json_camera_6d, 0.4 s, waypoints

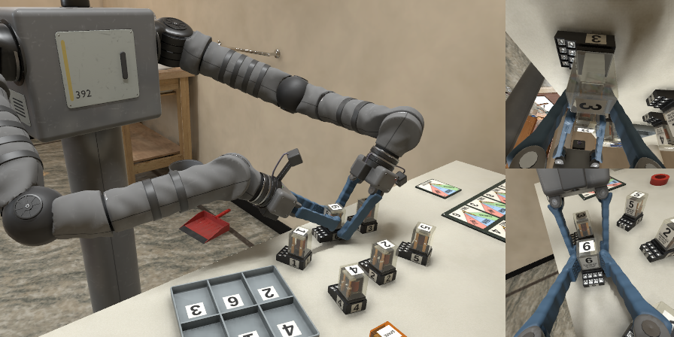R 160 106 852, 82 37 44, 30 37 -88, 34. L 194 129 873, -49 85 19, 31 37 -88, 39. Camera 476, 1 -92 -39
{"right": {"position": [0.160, 0.106, 0.852], "rotation": [0.484, -0.853, -0.195, 0.302, 0.372, -0.878], "gripper": 0.034}, "left": {"position": [0.194, 0.129, 0.873], "rotation": [0.818, 0.371, 0.441, 0.307, 0.368, -0.878], "gripper": 0.039}}

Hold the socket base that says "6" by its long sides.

{"right": {"position": [0.160, 0.102, 0.850], "rotation": [0.476, -0.857, -0.197, 0.302, 0.370, -0.879], "gripper": 0.024}, "left": {"position": [0.194, 0.132, 0.876], "rotation": [0.822, 0.359, 0.442, 0.307, 0.374, -0.875], "gripper": 0.029}}
